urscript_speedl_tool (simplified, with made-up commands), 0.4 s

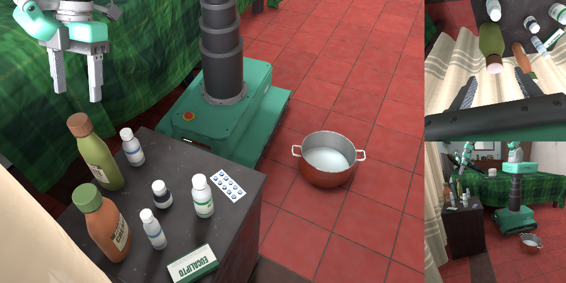R -273 369 455, -17 90 -41, 92 0 -39, 70. Camera 1140, -6 76 65, 100 8 0

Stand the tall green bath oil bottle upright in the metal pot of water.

speedl(in_tool([-0.001, -0.001, 0.023, 0.00, 0.00, 0.00]), a=5)
rq_move(93)
